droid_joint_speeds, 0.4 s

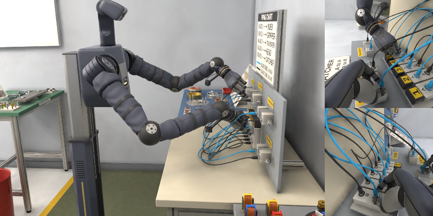R joints 42 24 -39 81 63 -47 -87, 687 -87 122, 76 5 -64, -7 100 0, 0, tips 16 36 124, 17 56 125, 6 44 69, -10 41 61, -21 40 55. L joints 56 22 -41 86 61 -59 -72, 689 55 258, 77 -6 -64, 8 100 0, 0, tips 16 -37 124, 16 -58 125, 6 -44 70, -10 -40 62, -21 -39 55. Torso joints 769. Base. Camera 473 -1475 604, -12 96 -26, 99 11 -3

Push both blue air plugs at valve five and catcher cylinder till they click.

[0.07, -0.05, 0.00, -0.18, 0.08, 0.01, -0.12, 1.00, 0.000, 0.000, 0.000, 0.000, 0.000, 0.000, 0.000, 0.000, -0.009, 0.000, 0.003, -0.008, -0.001, 0.000, -0.007, 0.05, -0.05, 0.00, -0.18, 0.05, 0.03, -0.11, 1.00, 0.000, 0.000, 0.000, 0.000, 0.000, 0.000, 0.000, -0.001, -0.008, 0.000, -0.002, -0.008, -0.001, -0.002, -0.007, 0.000, -0.001, 0.000, 0.000]
